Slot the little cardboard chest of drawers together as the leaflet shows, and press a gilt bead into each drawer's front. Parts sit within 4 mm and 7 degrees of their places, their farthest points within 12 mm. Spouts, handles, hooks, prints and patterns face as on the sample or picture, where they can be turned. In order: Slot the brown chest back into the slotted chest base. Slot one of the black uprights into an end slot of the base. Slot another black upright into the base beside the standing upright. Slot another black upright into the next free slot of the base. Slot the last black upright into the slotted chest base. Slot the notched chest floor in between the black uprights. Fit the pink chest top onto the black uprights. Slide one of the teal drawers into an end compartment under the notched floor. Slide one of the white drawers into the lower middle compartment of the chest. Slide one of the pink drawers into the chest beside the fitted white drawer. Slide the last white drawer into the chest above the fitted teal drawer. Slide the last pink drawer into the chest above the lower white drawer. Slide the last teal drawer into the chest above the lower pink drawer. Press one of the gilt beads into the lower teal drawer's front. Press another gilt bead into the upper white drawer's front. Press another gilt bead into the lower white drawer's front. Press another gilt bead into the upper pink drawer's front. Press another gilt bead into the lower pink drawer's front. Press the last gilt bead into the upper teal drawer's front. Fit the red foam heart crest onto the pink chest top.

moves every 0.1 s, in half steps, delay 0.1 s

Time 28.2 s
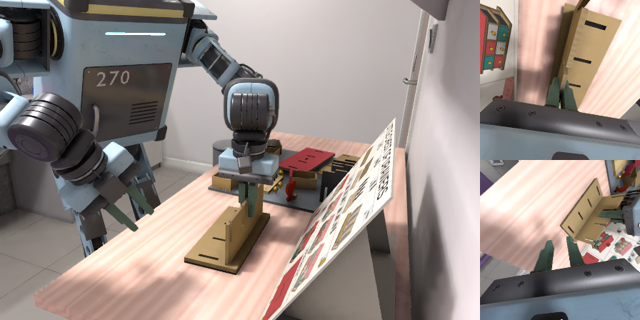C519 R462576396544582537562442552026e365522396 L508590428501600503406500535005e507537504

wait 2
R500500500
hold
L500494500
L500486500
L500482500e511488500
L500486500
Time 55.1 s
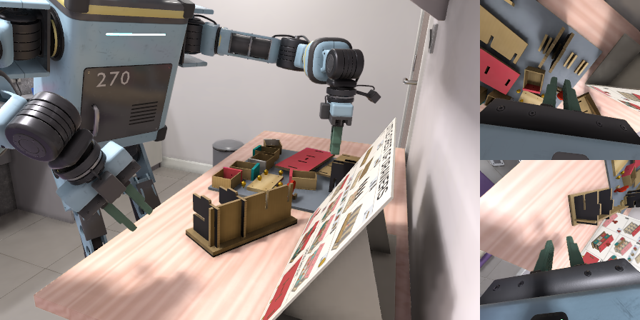C519 R462576396544582538563442552026e365522396 L566572480500600499481499402013e545516555

L543516533500550500500
L528520521500532500500
L513512510500516500500
hold
hold
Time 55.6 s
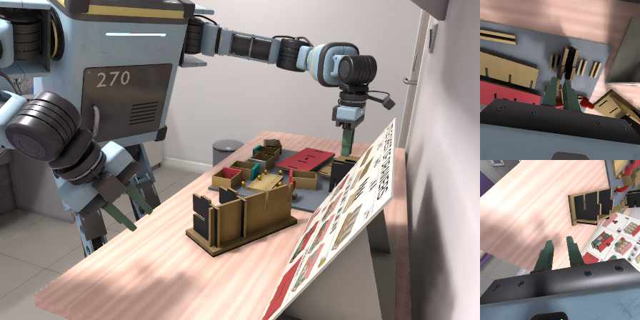C519 R462576396544582538563442552026e365522396 L574575487500600500450500413013e546517559

L500500500
L500502500
L500508500
L500514500
L500516500
L500516500
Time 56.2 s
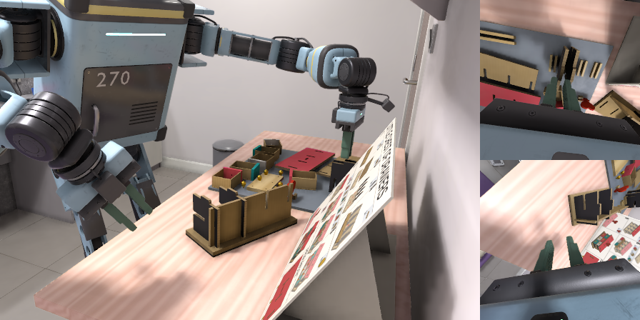C519 R462576396544582538563442552026e365522396 L574577487500600500450500413013e546518559

L500522500
L500528500
L500528500
L500522500
L500514500
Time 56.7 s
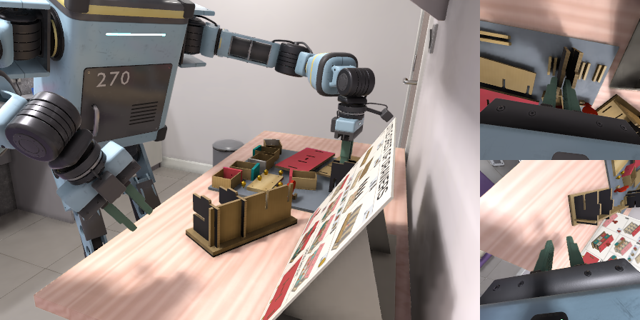C519 R462576396544582538563442552026e365522396 L574583487500600500450500413013e545520558

L500504500
hold
L500498500500498500487
hold
L500500500
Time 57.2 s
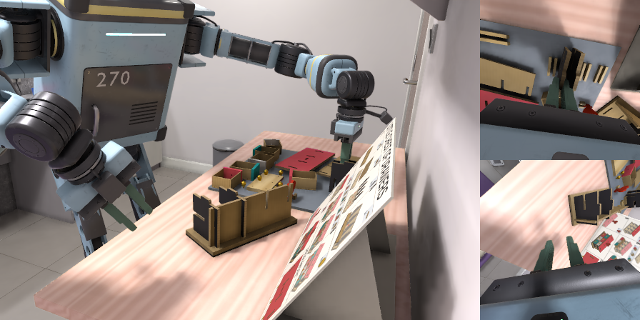C519 R462576396544582538563442552026e365522396 L574584487500600500451500413005e545521558

hold
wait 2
L500480500e503484501
L500456500
L500428500
L500410500
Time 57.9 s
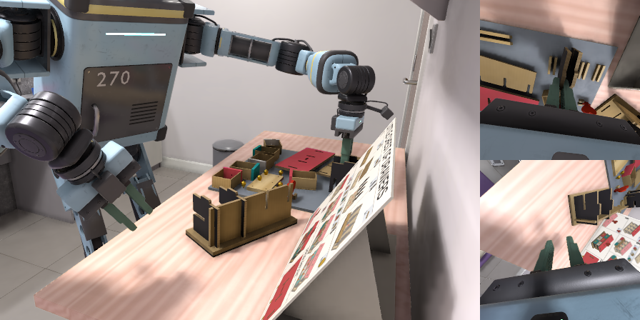C519 R462576396544582537563442552026e365521396 L574580487500600500451500413005e545518558

L500396500
L497394499502498499500
L491396493502488499500e502452488
L478402483500474500500e500452485
L466428473500454500500
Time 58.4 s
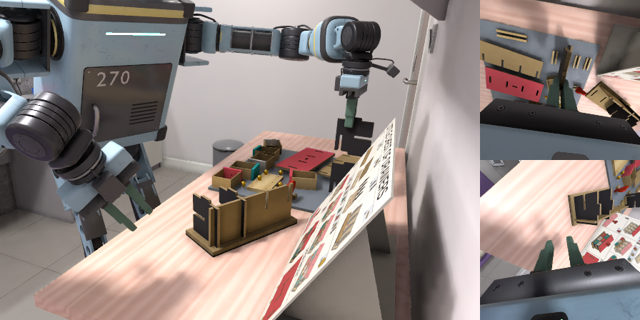C519 R462576396544582538563442552026e365522396 L573553486500600500454500411005e547507558

L455458466500440500500
L450484461498434501500
L450502461499432503500
L450514461501432502500
L450518461500432500500e493506471
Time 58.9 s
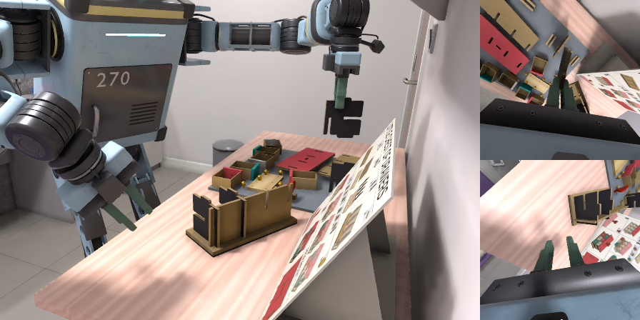C519 R462576396544582538563442552026e365522396 L562543477500600500506500400005e546504552

L448520460500432500500e492506475
L450520460498432501500
L450524461500432500500
L450518461500432500500
L450520461498432501500
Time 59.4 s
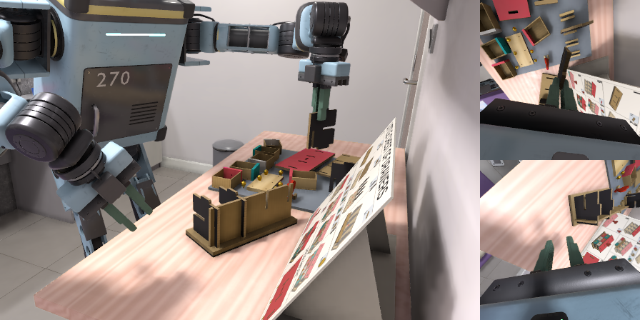C519 R462576396544582538563442552026e365522396 L548548467500600500564500423005e544506543

L450520461498432501500
L449520462501432502500e485506461
L450520461500432500500
L450518461498432501500
L450520461498432501500
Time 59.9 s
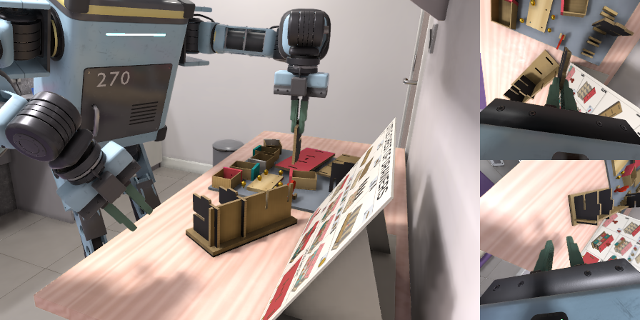C519 R462576396544582537563442552026e365522396 L534553457500600500597500476005e540509533

L450520461500432500500
L450520461500434500500
L450518461500434500500
L454518464498438501500e475506463
L464516473498452501500
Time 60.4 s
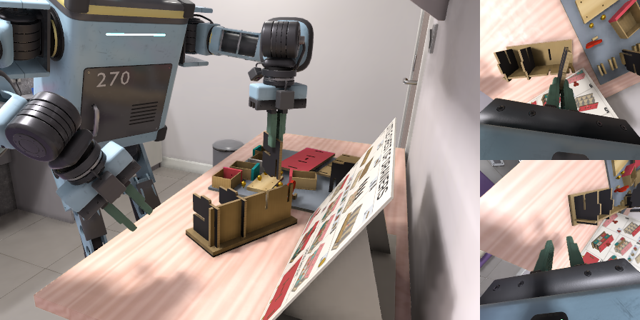C519 R462576396544582538563442552026e365522396 L521559446500600500593500537005e533513522

L477510481498466501500
L488506492501482502500
hold
hold
hold
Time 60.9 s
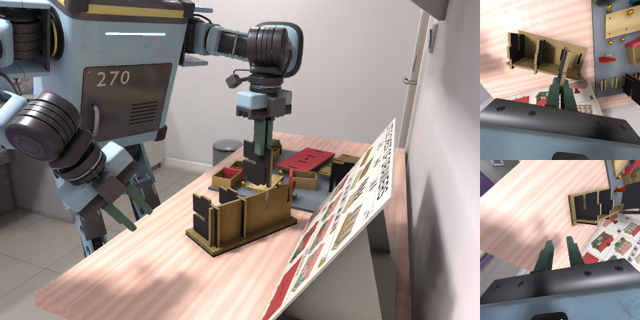C519 R462576396544582538563442552026e365522397 L515561442500600500580501560005e530514518

L500504500
L500510500
L500520500
L500526500
L500536500
L500544500
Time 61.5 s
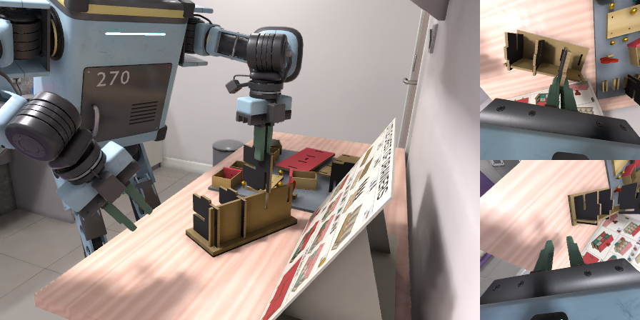C519 R462576396544582538563442552026e365522396 L515565442499600500580501560005e530516518

L500544500
L500542500500500500500
L500536500
L498532501
L498522501
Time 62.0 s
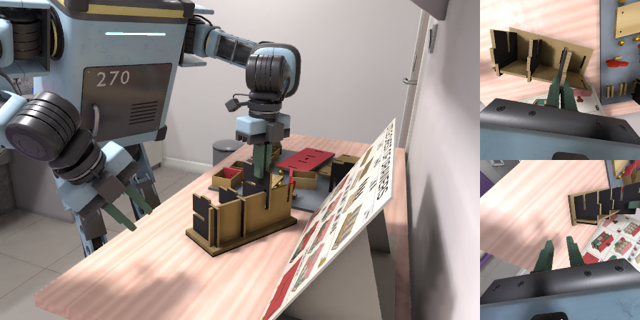C519 R462576396544582538563442552026e365522397 L515574442500600499580501561005e529522518

hold
hold
hold
L500518500
L500532500
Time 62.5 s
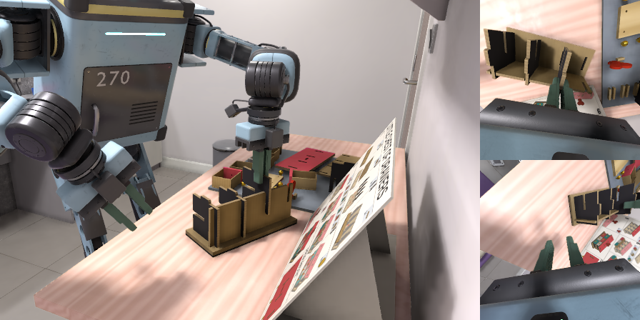C519 R462576396544582538563442552026e365522396 L515577442500600499580500561005e528523518

L500538500
L500536500
L500534500e497508499
L500530500
L500518500
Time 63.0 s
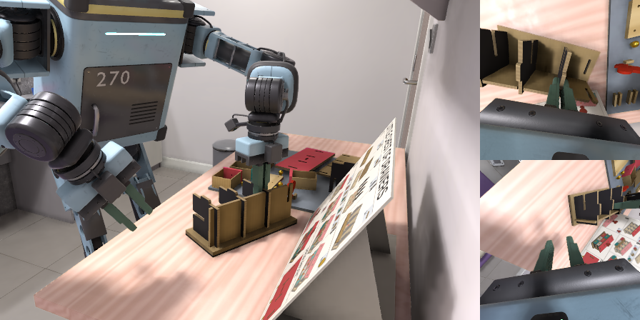C519 R462576396544582538563442552026e365522396 L515585442500600499580500561005e527526518

hold
hold
L500508500
L500502500500500500515
hold
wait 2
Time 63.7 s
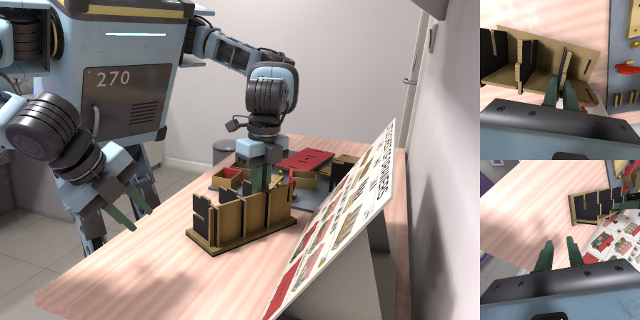C519 R462576396544582538563442552026e365522396 L515585442500600500580500561019e527526518

L500494500
L500478500
L501458502
L503430503500504500500
L509410505500512500500
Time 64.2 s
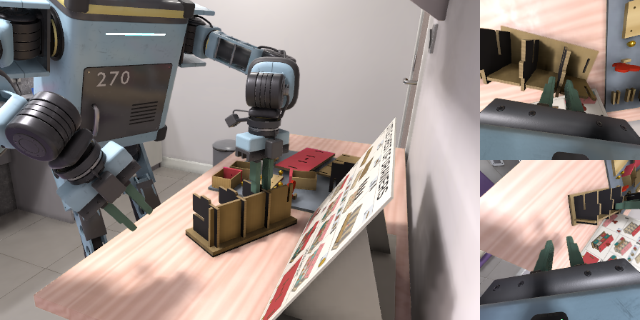C519 R462576396544582538563442552026e365522396 L515581442500600500580501561020e528524518

L524410516500532500500
L537428528500552500503
L548456535502564499500e528468534
L550480534502568499500e525478535
L550498534500568500500e524492538
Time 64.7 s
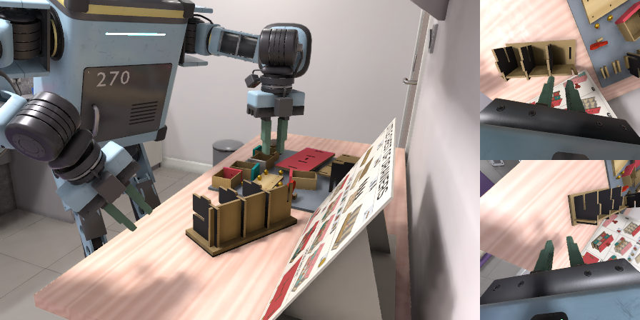C519 R462576396544582538563442552026e365522396 L523561447500600499596500529023e534514524

L551506536500568500500
L551514536502570499500
L550514534500570500500
L551514536500568500500
L551514536500568500500
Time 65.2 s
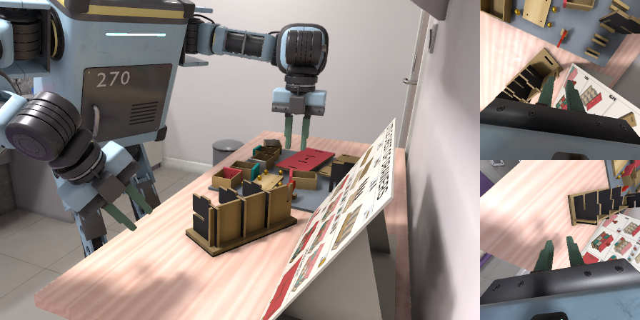C519 R462576396544582538563442552026e365522396 L536563456500600500594500466023e540514534

L551514536499570498500e514496535
L551514536499570498500
L550512534500570500500
L551516536502568499500
L551514536502568499500
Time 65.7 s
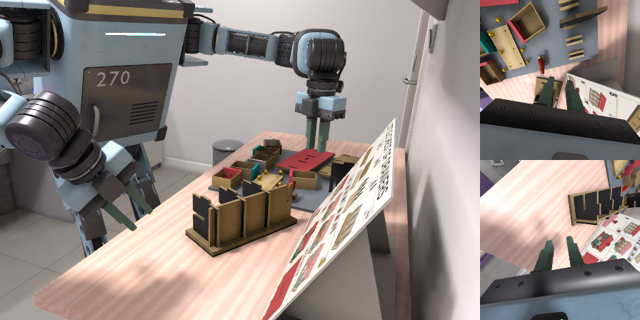C519 R462576396544582537563442552026e365522396 L550566466500600499555500416023e543514543

L551514536500570500500
L551516536500570500500
L551516536500568500500e506496526
L548518535500568500500
L547518531499564498500
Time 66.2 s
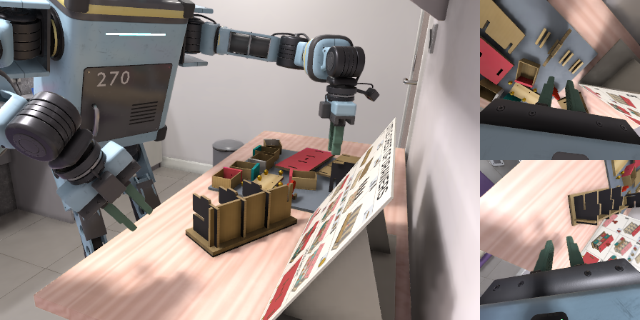C519 R462576396544582538563442552026e365522396 L564570476499600500494500400023e545514551

L536522525499550498500
L524520516500532500500
L512512508502516499500
L503504501
hold
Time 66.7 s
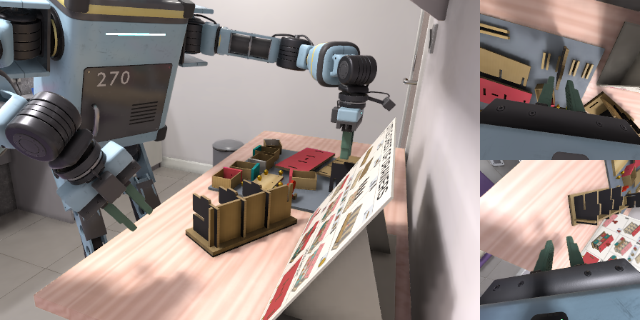C519 R462576396544582538563442552026e365522396 L572575482500600500456500410023e545516554

hold
L500512500
L500528500
L498542501
L500548500
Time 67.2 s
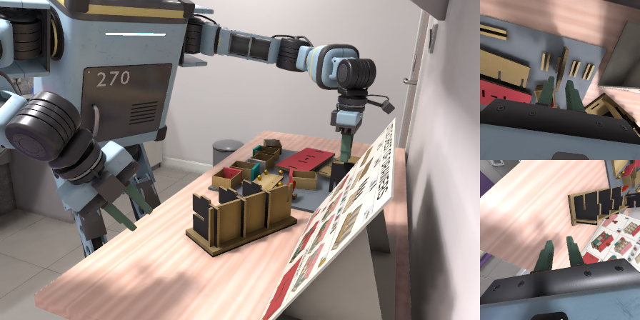C519 R462576396544582537563442552026e365522396 L572578481500600501456500410023e545517553

L500540500
L500530500
L500514500
hold
L500500500
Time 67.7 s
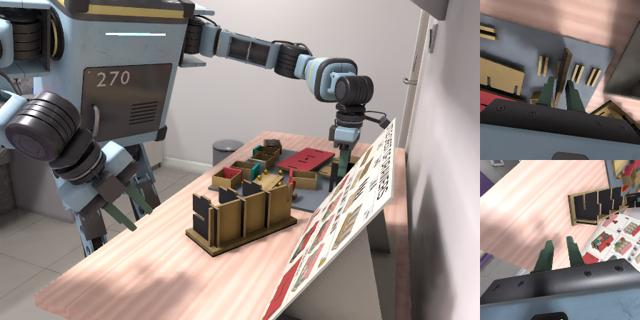C519 R462576396544582538563442552026e365522396 L572587482500600501456500410023e544521552

L500500500500500500477
hold
hold
hold
hold
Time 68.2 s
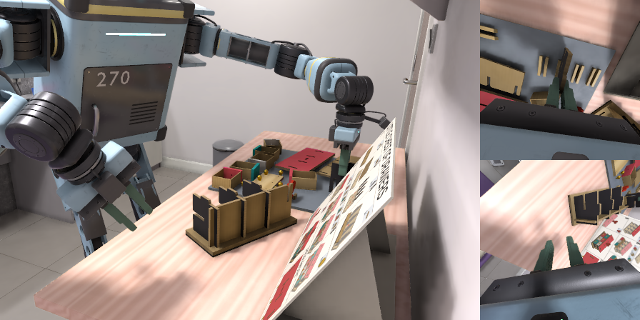C519 R462576396544582538563442552026e365522396 L572587481500600501456500410005e544521553

hold
L500482500
L497460499500498500500e505476507
L491432495500486500500e507464506
L485416489500472500500e505462502
L476422484500454500500
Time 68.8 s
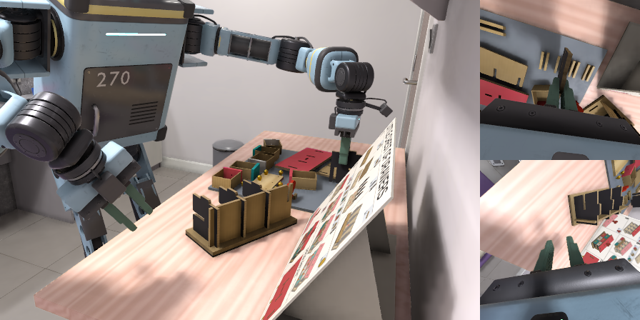C519 R462576396544582538563442552026e365522396 L571576481500600500463500407005e545517553

L465440477499440503500
L462462474499436503500
L464474473500434500500
L464484473500434500500
L462490474500434500500e497494482
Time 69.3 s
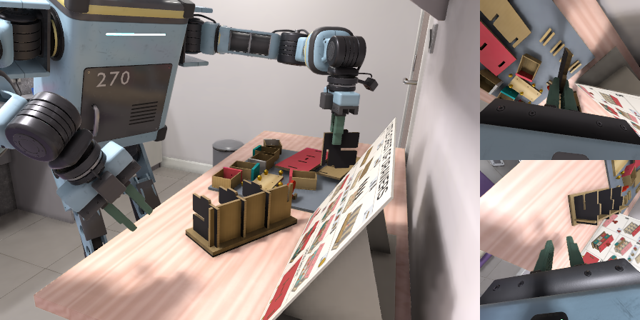C519 R462576396544582538563442552026e365522396 L562564474500600500518500402005e545512551

L463496476500434500500e496494480
L463496476500434500500
L462496474498434501500
L464498473498434501500
L464498473501432502500
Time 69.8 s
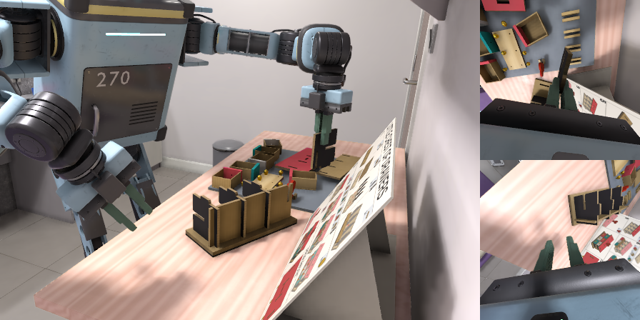C519 R462576396544582538563442552026e365522396 L551562468500600499571499430005e544512546

L463498476501432502500
L462498474500434500500e493498477
L464498475500434500500
L462498474500434500500
L462498474498434501500
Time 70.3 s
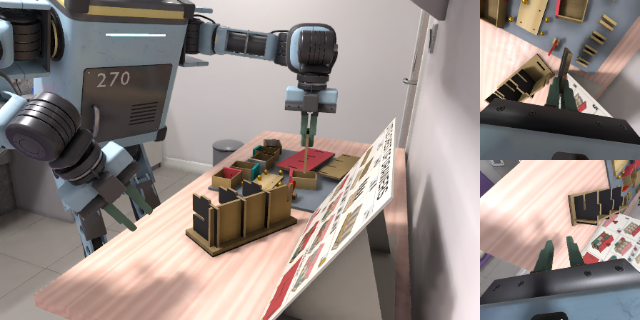C519 R462576396544582538563442552026e365522396 L542562461500600500599500485005e542512539

L464500473498434501500
L464500475500434500500
L464502475500434500500
L465504477500440500500e488500475
L474508484500454500500
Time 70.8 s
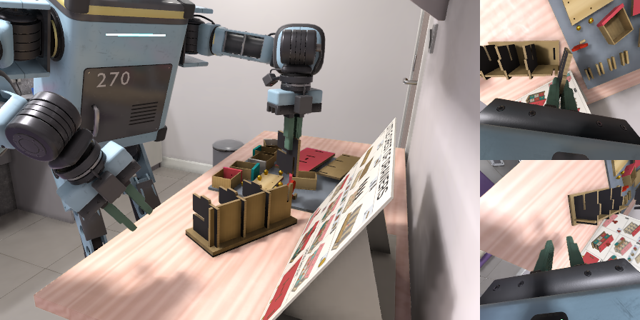C519 R462576396544582538563442552026e365522396 L531562454501600499590500544005e539514532

L485510489500470500500
L491510495499484503500
hold
L500500500500500500500
hold
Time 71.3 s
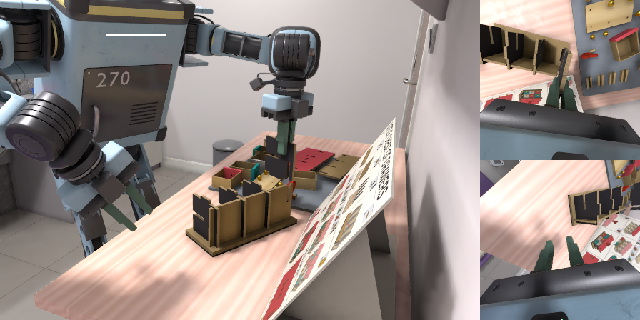C519 R462576396544582538563442552026e365522396 L528564452500600499579501561005e537515529

hold
L500504500
L501512502
L501520502
L500526500
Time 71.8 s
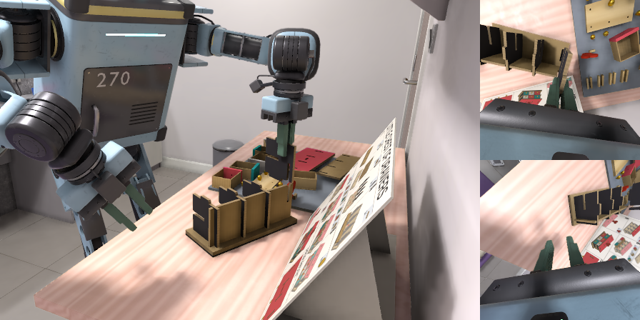C519 R462576396544582538563442552026e365522396 L528565452500600500580500561005e537516529

L500536500
L500542500
L500544500
L500542500
L501536502
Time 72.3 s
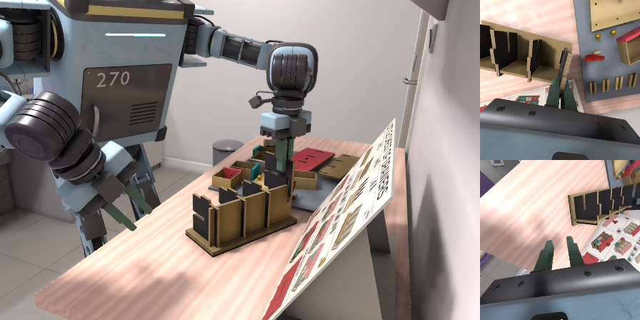C519 R462576396544582537563442552026e365522396 L528575452500600499580500560005e536520529

L501532502
L501522502
hold
hold
hold
L500518500
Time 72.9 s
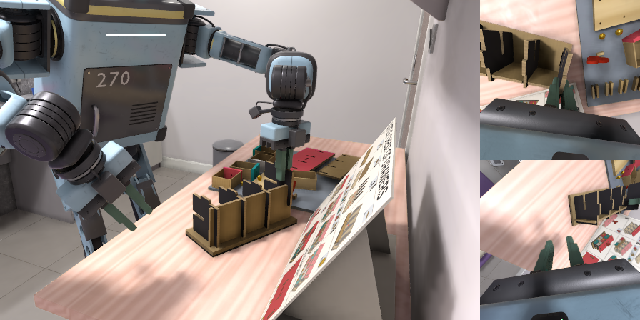C519 R462576396544582538563442552026e365522396 L528579452500600499580500560005e536523529

L500534500
L500540500
L502536499e495510498
L502532499e496506500
L500528500
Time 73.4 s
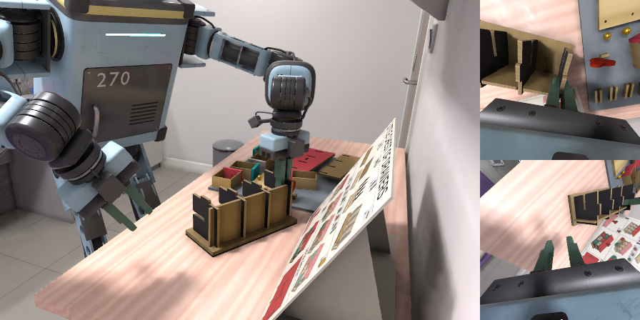C519 R462576396544582537563442552026e365522396 L528586452500600499580500561005e535526529

L501522502
hold
hold
L501508502
L501504502500500500515
L501502502
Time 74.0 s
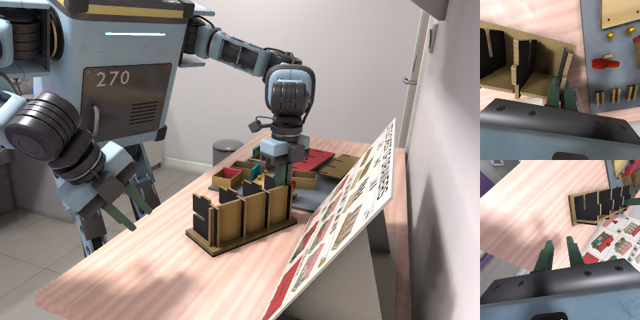C519 R461576396544582538563442552026e365522396 L528588452500600500580500561005e534527529

hold
hold
R500500500500502500500 L500496500
R506500498498514501500 L500480500
R513500495496528501500 L500456500
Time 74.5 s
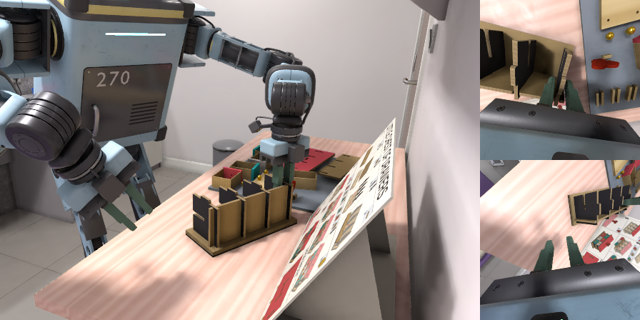C519 R462576396544582537563442552026e365522396 L528588452500600500580500561020e534527529

R519500493493544503500 L500426500
R524500490491558504500 L504410505500496500500
R526500490491564506500 L520424529500480500500
R525500488493564505500 L539454556502462499540e529476553
R523498489494566507500 L555490575502448499540e532492576
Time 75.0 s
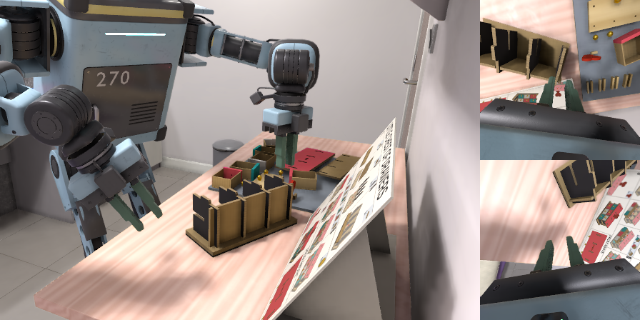C519 R467576394552585511581447524026e363520396 L530570454500600499576500565020e538519532

R522498491495568509500 L561516584500442500540e529508583
R522498489495568509500 L562532585500440500540e521516586
R520500490495568509500 L562532585500438500532e516514584
R519498493495568510500 L562532585500438500500e511512584
R516500496498568512500 L562534587503438501500e507512579
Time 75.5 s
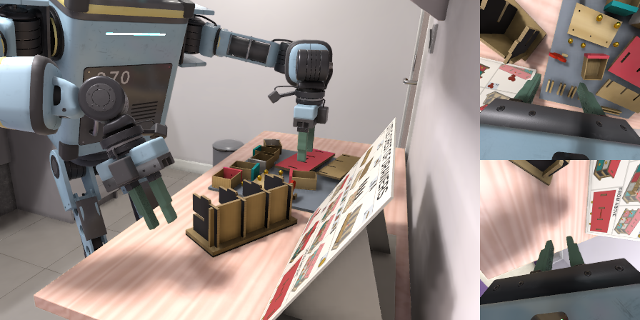C519 R473575391542588477585453474026e374520395 L546573476501600500532500595079e544520553

R516498496497568510500 L562532587501440502500e504508576
R513498499500568511500 L562532585500440500500e500506575
R512498502502568510500 L562530585502440499500e496504571
R512498504502566510500 L562530585502440499500e493502565
R511498506504566509500 L562532587500438500500e492500561
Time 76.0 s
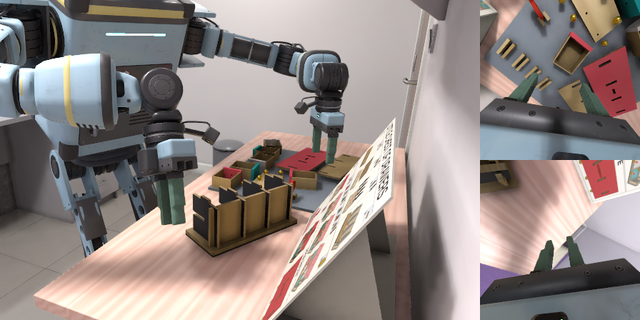C519 R477575390511591460557461428026e396521398 L563582499500600501475499597082e545522574

R511498511504568509500 L560532586500438500500
R511498511506568509500 L559530584500442500500
R510500513507566508500e567482529 L557530579500446500500
R510498515507566508500e562464527 L546522562500456500500
R511494517507566506500e559460529 L529514542500470500500
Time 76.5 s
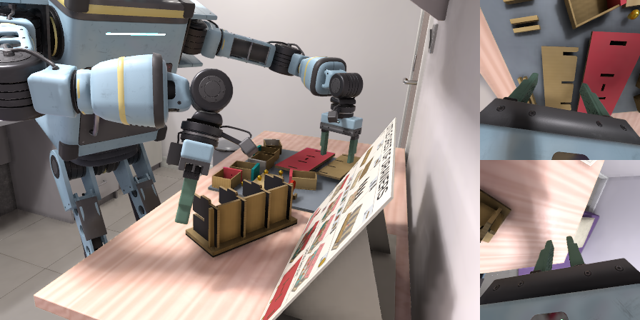C519 R480575393479592468506469405026e415521406 L579590522499600501427498569082e542523588

R510498520510566505500e550472530 L514508520502484499500
R512494519510566503500e544482530 L504502505
R511498523510566503500e539496528
R512498525511566500500e533504524
R513498527511566500500 L500498500
